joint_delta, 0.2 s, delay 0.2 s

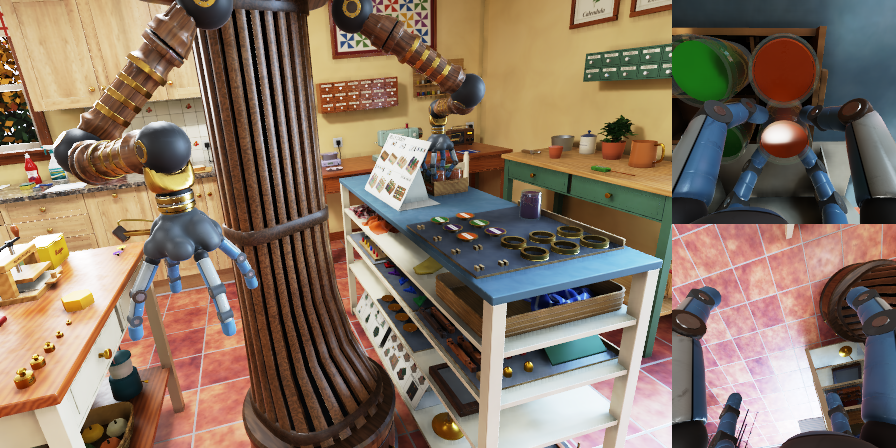R joints -62 -48 69 123 45 -98 -81, 376 -506 155, 0 0 -100, 0 100 0, 195, tips 0 -110 179, 109 0 179, 0 109 179, -109 0 179. L joints 43 55 101 92 -54 -82 55, 20 798 93, 0 0 -100, 96 28 0, 61, tips 0 41 179, 40 0 178, 0 -40 178, -40 0 178. Torso joints 642. Base. Camera 1030 -733 505, -71 62 -33, 68 73 -9

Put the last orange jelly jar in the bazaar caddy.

Rm500500500 L500500500499500501500507t500504500i504500500m500496500r496500500 B500500500
